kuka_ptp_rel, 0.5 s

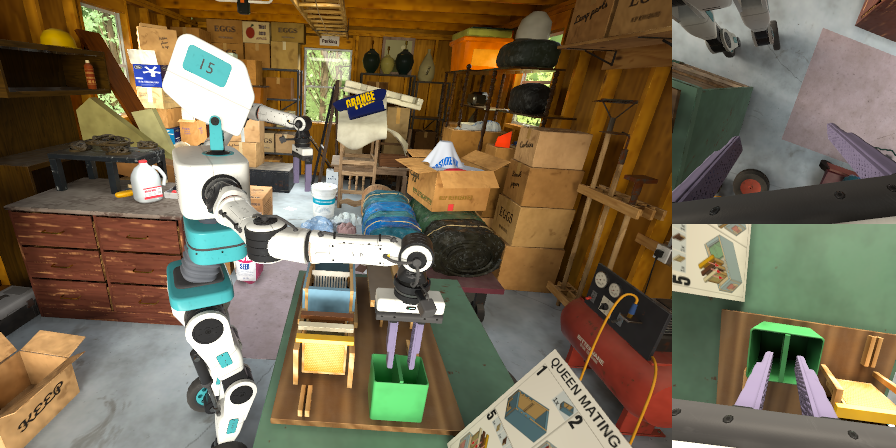R joints -28 92 31 52 90 -94 -99, 306 -744 145, 0 0 -100, -88 47 0, 34. L joints 139 37 -126 100 -54 82 -131, 439 199 266, 0 0 -100, 0 100 0, 128. Torso joints 394. Base. Camera -101 -1201 689, 42 83 -37, 90 -44 5

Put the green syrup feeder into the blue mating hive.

R: PTP_REL {A1 -2.43, A2 -1.12, A3 -2.56, A4 0.86, A5 2.23, A6 4.60, A7 0.29}
